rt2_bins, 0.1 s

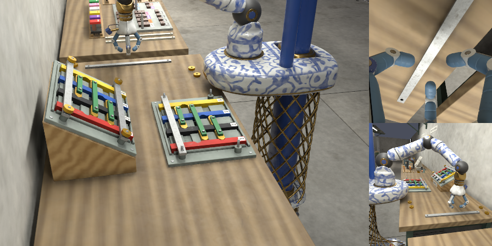R 512 -255 60, 1 2 -100, 0 -100 -2, 50, tips 0 -33 134, 28 16 134, -29 17 134. Base. Camera 597 1616 784, -15 -85 -51, -98 18 0

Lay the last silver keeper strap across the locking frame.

0 128 125 123 127 128 129 165 128 128 128 128 128 128 128 128 128 128 128 128
